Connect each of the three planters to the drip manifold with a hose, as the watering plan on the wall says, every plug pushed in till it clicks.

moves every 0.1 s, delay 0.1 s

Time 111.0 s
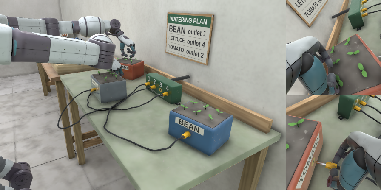C523 R454611590503589545576527441004t525539633i527572636m509556578e455549471 L474591630506600497412507546008t522462629i526422633m509446583e352534594

R505501507 Lm500500502
R505501508499501500500 Lt502504504m500500504
R505500507499501501500 Li499496502m500500504
R504500505 Lm500500503
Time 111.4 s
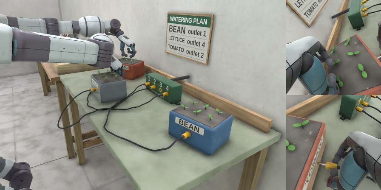C523 R455611592503590544576527440004t524539633i527571636m509556578e453548473 L474591630506600497412507546009t522463629i526421633m509446586e352534594

Lt502504504m500500503
Rt502507497 Li499496502
Rt502509497i501492496
Rt502512495i502489494m500500501 Lm500500501
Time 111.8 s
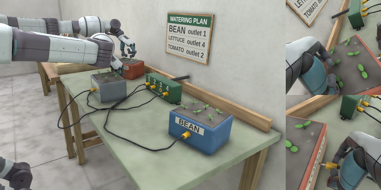C523 R456611593502590544575527440004t524539633i527571636m509556578e452547474 L474590630506600497412507546010t522463629i526420633m509446589e352534594

Rt503518492i503484491
R502501503t504523488i505480487
Rt504523488i505479487 L500512496m500500501
R501501503499500500500t504524488i505477487 L498512494
